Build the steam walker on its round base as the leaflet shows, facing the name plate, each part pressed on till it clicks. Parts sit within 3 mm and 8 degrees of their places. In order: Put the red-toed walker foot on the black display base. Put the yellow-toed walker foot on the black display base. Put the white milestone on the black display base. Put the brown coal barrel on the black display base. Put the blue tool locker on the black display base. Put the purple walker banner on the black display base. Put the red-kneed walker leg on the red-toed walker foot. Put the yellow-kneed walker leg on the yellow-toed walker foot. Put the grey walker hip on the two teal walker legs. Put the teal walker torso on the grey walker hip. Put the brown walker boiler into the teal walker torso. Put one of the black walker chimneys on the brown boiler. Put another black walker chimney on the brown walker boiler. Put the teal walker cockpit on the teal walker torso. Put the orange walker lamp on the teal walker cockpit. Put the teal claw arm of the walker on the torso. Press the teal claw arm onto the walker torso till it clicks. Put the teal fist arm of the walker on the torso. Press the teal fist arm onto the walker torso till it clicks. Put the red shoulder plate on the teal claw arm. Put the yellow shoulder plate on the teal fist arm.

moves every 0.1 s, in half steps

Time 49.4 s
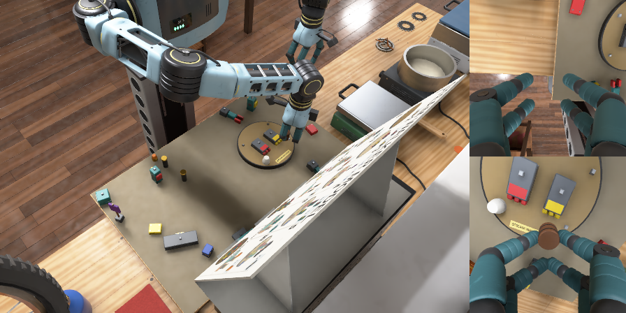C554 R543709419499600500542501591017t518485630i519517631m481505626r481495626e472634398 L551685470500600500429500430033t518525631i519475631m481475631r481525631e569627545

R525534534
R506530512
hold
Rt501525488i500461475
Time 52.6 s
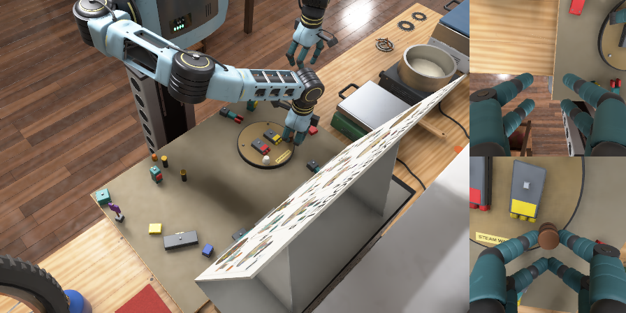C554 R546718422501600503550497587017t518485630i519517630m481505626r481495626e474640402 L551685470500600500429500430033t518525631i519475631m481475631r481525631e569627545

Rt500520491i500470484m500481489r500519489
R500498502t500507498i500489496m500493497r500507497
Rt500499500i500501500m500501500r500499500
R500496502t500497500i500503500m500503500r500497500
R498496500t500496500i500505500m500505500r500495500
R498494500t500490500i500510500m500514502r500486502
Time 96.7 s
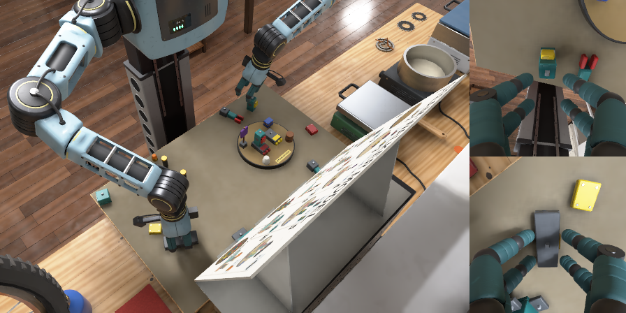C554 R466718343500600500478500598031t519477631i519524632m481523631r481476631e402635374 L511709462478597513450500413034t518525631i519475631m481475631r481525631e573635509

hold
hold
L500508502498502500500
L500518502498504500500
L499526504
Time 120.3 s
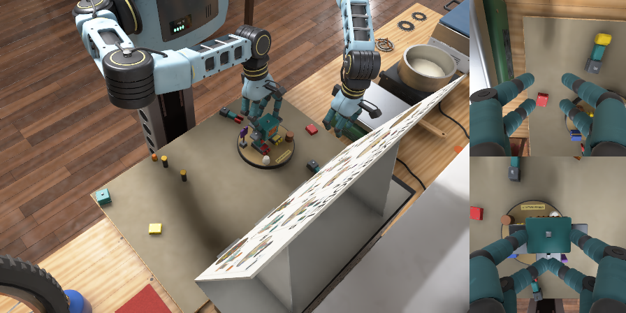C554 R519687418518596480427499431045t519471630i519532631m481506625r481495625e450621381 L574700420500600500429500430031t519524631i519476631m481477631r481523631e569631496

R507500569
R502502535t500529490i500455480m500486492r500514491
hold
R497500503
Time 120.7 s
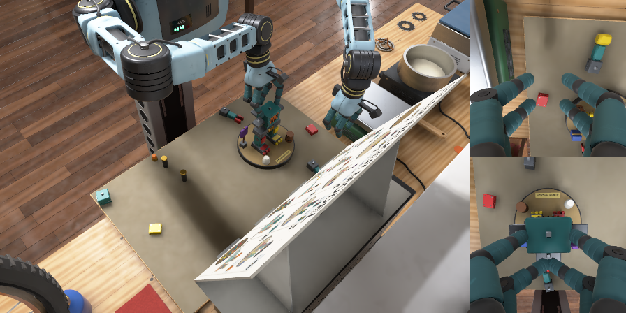C554 R520687427518597481428499430045t519471630i519532631m481506625r481495625e456621385 L574700420500600500429500430031t519524631i519476631m481477631r481523631e569631496

hold
hold
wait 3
R496500499
hold
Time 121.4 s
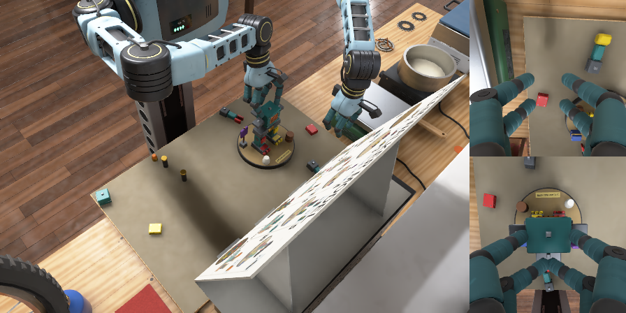C554 R520688426518597481428500430045t519471630i519532631m481506625r481495625e456621385 L574700420500600500429500430031t519524631i519476631m481477631r481523631e569631496

hold
hold
R498504502496500501500
R500508502494500501500
R500510502494500501500
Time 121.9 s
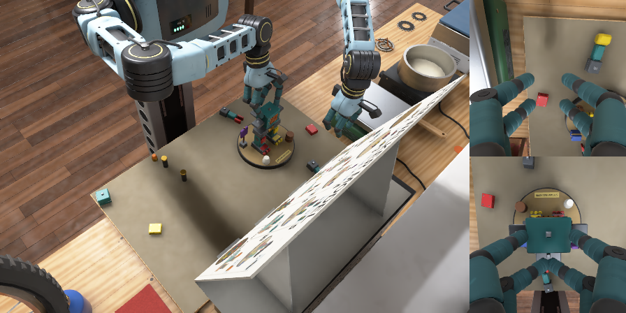C554 R520688426517596480428498430045t519471630i519532631m481506625r481495625e457621385 L574700420500600500429500430031t519524631i519476631m481477631r481523631e569631496

R500510502
R498510502
R498510500
R496512499
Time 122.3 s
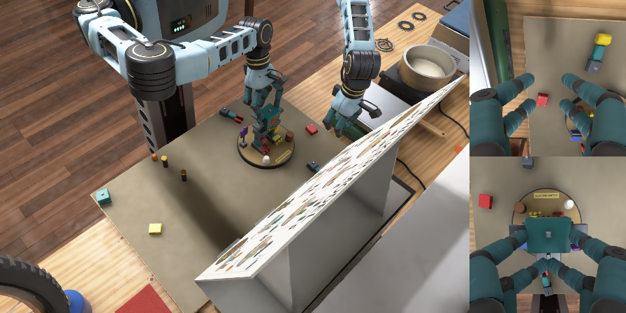C554 R520690426517596478428497430045t519471630i519532631m481506625r481495625e458621386 L574700420500600500429500430031t519524631i519476631m481477631r481523631e569631496

R498512502
R498514502
R498516502
R498520500
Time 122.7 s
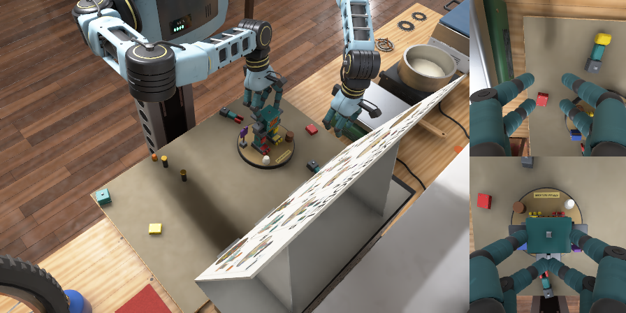C554 R520692426518596478428497430045t519471630i519532631m481506625r481495625e458622386 L574700420500600500429500430031t519524631i519476631m481477631r481523631e569631496

R498522500
R498524500
R498524500
Rt500529490i500454479m500485491
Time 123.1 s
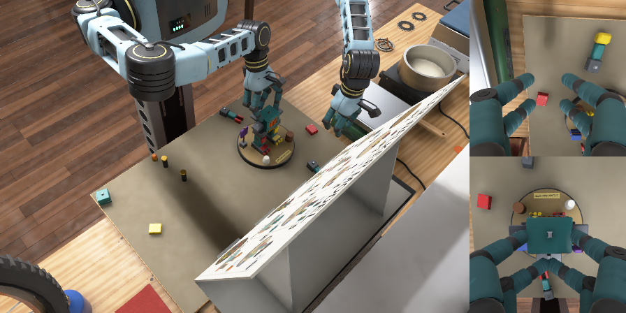C554 R520692427519595477428498430045t519472630i519533631m481506625r481495625e458622386 L574700420500600500429500430031t519524631i519476631m481477631r481523631e569631495

hold
R498516498
R498508498
R498502498
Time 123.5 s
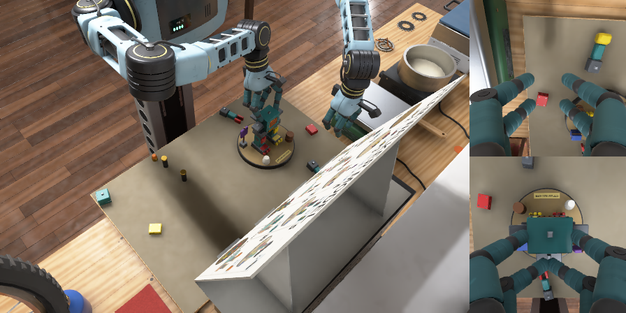C554 R520692427519595477428497430045t519472630i519533631m481506625r481495625e458622386 L574700420500600500429500430031t519524631i519476631m481477631r481523631e569631495

R498498500
R498498500
hold
hold
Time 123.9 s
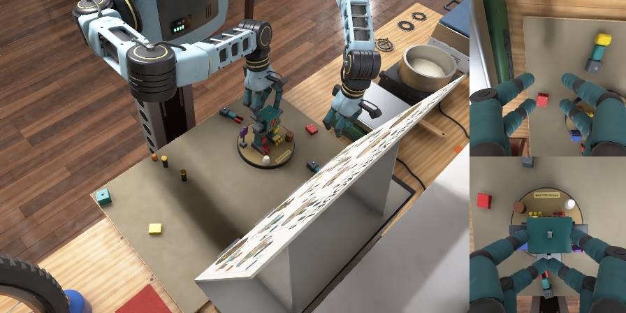C554 R520692427518596478428497430045t519472630i519533631m481506625r481495625e458622386 L574700420500600500429500430031t519524631i519476631m481477631r481523631e569631495

Rt500523493i500463487m500488493r500512493
R496498499t500508499i500487498m500496498r500504498
Rt500499500i500501500m500501500r500499500e502490502
R498496500t500497500i500503500m500503500r500497500
R498496500t500496500i500505500m500505501r500495501
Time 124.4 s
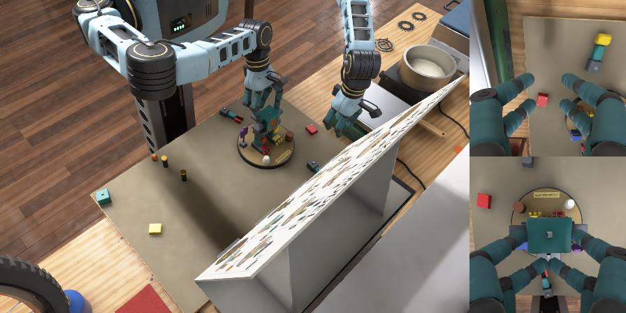C554 R520691426517596478428497430051t519469630i519536631m481508625r481492625e458621386 L574700420500600500429500430031t519524631i519476631m481477631r481523631e569631495

Rt500488500i500512499m500524504r500476504
R496496501i500509499m500526505r500474505
R498492502t500496501i500503500m500523504r500477504
R498480502i500495500m500514502r500486502
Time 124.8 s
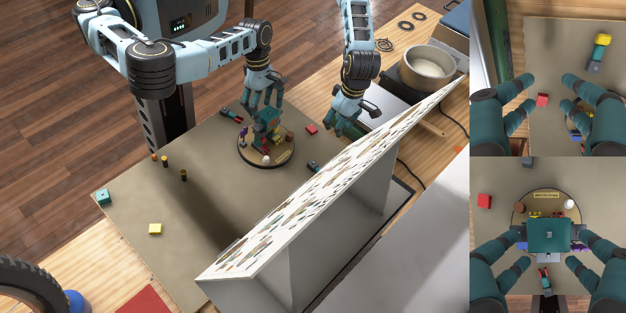C554 R520691426517596478428497430068t519460631i519544631m481533630r481468630e458621386 L574700420500600500429500430031t519524631i519476631m481477631r481523631e569631495

R498464498500502500500r500492501
R505446479500506500500i500496500
R515438452500512500500
R529454418502522500500m500501500
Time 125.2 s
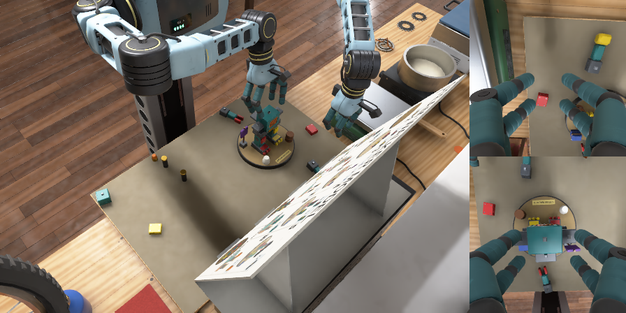C554 R522682422516596478426497433062t519461631i519539631m481537631r481462631e456618386 L574700420500600500429500430031t519524631i519476631m481477631r481523631e569631495

R540480388502530500500m500501500r500499500
R542522376502534498500
R543556374500534498500
R542578380500534498500
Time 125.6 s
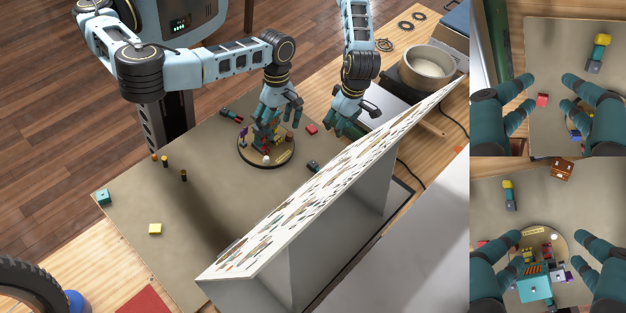C554 R529686402512597477414498448062t519461631i519539631m481538631r481462631e454620383 L574700420500600500429500430031t519524631i519476631m481477631r481523631e569631495

R541586382500532498500
R541590384501532496500
R539590384499532496500
R537588390499532496500
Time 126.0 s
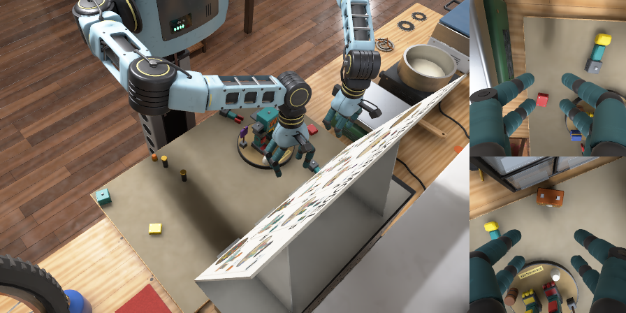C554 R536700383508597476406499465062t519461631i519539631m481538631r481462631e457629384 L574700420500600500429500430031t519524631i519476631m481477631r481523631e569631496

R533582399498528498500
R524570432498520498500
R512558464497510497500
R503536488
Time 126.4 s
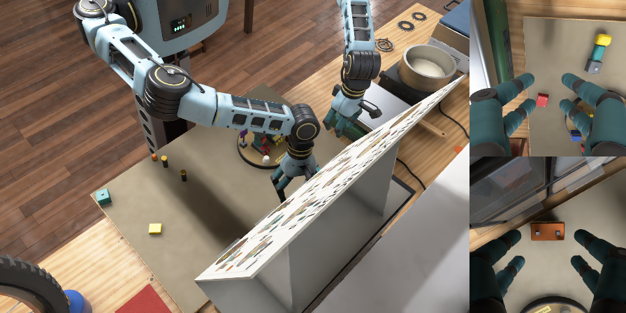C554 R540712372505597476403499476062t519461631i519539631m481538631r481462631e463638389 L574700420500600500429500430031t519524631i519476631m481477631r481523631e569631496

R498518500
hold
hold
hold
R498500502
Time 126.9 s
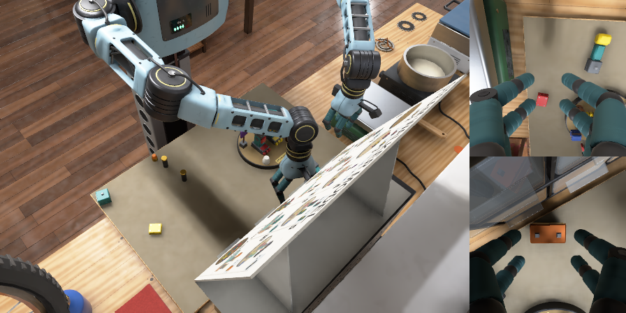C554 R540713372506597475403500476062t519461631i519539631m481538631r481462631e463639389 L574700420500600500429500430031t519524631i519476631m481477631r481523631e569631496

R498504502t500501500i500499500
R496510501
R496518501
R496524499
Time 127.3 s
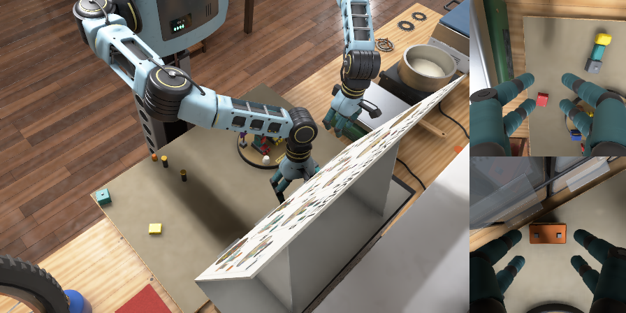C554 R540714372506596474403500476060t519462631i519538631m481538631r481462631e463640389 L574700420500600500429500430031t519524631i519476631m481477631r481523631e569631496

R498528500
R498528500502500500500
R500524500
R498516500
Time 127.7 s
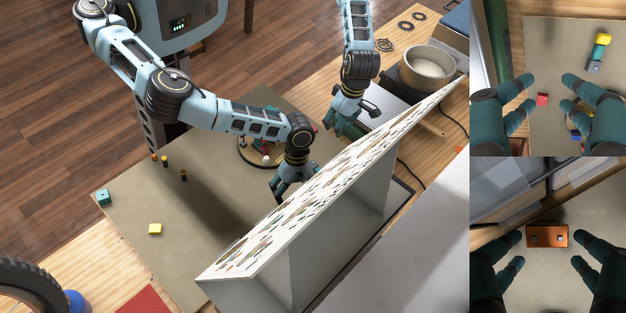C554 R540719371507596474403500476060t519462631i519538631m481538631r481462631e463642390 L574700420500600500429500430031t519524631i519476631m481477631r481523631e569631495

hold
R495500503
hold
hold
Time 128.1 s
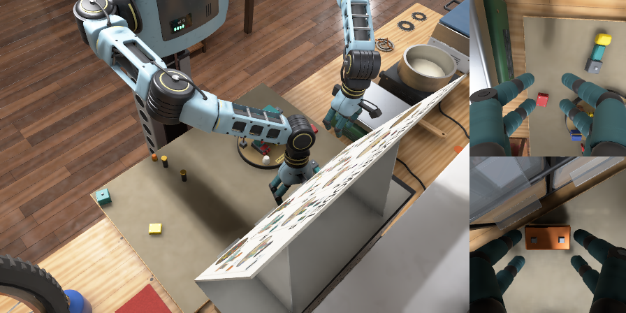C554 R540720372506597475403500476060t519462631i519538631m481538631r481462631e464643390 L574700420500600500429500430031t519524631i519476631m481477631r481523631e569631496

hold
R498500500t500506500i500494500m500494500r500506500
R498502502t500512500i500488500m500488500r500512500
Rt500512500i500488500m500488500r500512500
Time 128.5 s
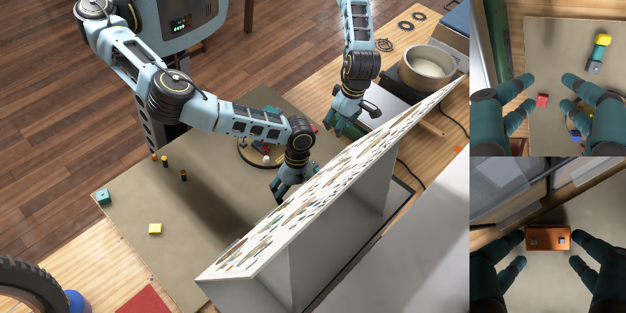C554 R540720371506597475403500476050t519468631i519534631m481534631r481466631e464643390 L574700420500600500429500430031t519524631i519476631m481477631r481523631e569631496

Rt500511500i500488500m500488500r500512500
Rt500505499i500492499m500494499r500506499
Rt500515494i500475492m500481493r500520493
R496498501t500525490i500461483m500469485r500531485
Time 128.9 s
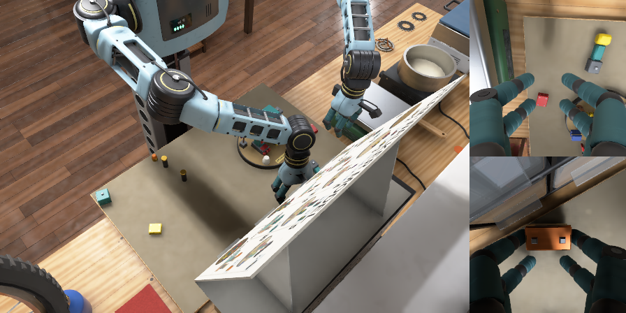C554 R540721372506597475403500476043t519471631i519530632m481521630r481479630e464643391 L574700420500600500429500430031t519524631i519476631m481477631r481523631e569631496

R496494501t500528489i500458480m500469484r500531484
R498478502t499531488i500455478m500478488r500521488
R498456502m500484492r500516492
R494420507500498500500t500530489i500456478m500485492
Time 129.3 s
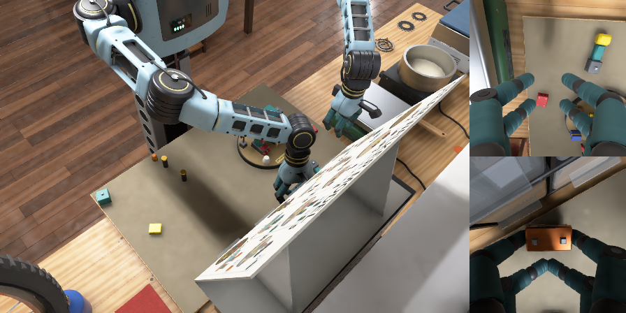C554 R540719372506597475403500476041t518473630i519530631m481505624r481495624e463642390 L574700420500600500429500430031t519524631i519476631m481477631r481523631e569631496

R490384516500496500500r500516491
R477372546502488502500
R464376576500480502500
R456382597500476502500
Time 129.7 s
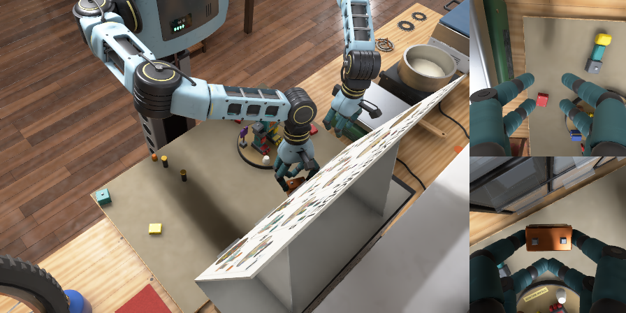C554 R538700378509596475404501471041t519473630i519530631m481505624r481495625e458631385 L574700420500600500429500430031t519524631i519476631m481477631r481523631e569631496

R449384605500474502500
R449384609502472502500
R446386611501472504500e476434499
R445396617501470504500
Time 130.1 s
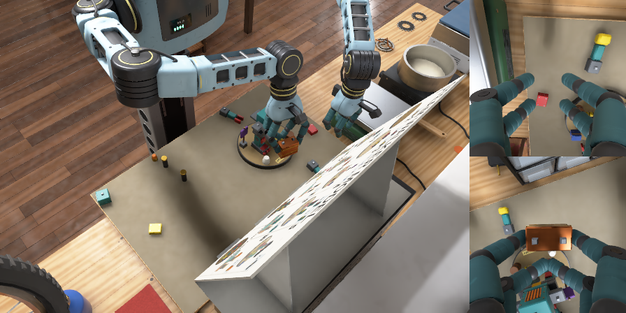C554 R530681395513596476410501456041t519473630i519530631m481505624r481495625e452620382 L574700420500600500429500430031t519524631i519476631m481477631r481523631e569631496

R443410624501470504500
R439434634502468502500
R436458639502466502500
R435492635502466502500
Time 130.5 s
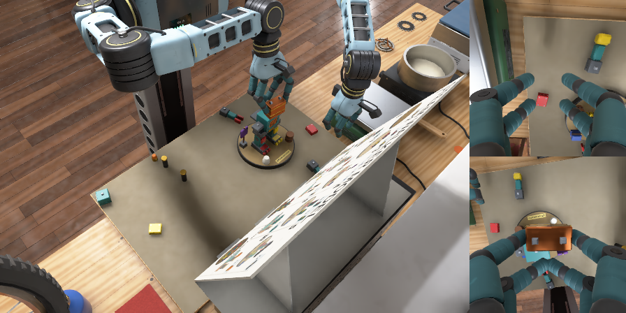C554 R521669416516596479419500441041t519473630i519530631m481505624r481495625e450612384 L574700420500600500429500430031t519524631i519476631m481477631r481523631e569631495

R442526622502470502500
R458572585502478502500
R477606548
R490608518
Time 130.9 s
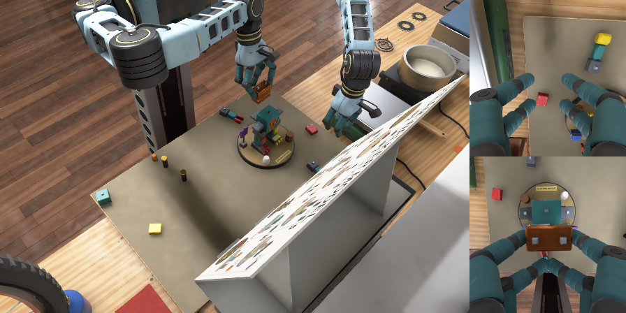C554 R514677432518596481428500431041t519473630i519530631m481505624r481495625e454615385 L574700420500600500429500430031t519524631i519476631m481477631r481523631e569631495

R494584507
R495548503
Ri501456478m500484490
R495506503i501456478
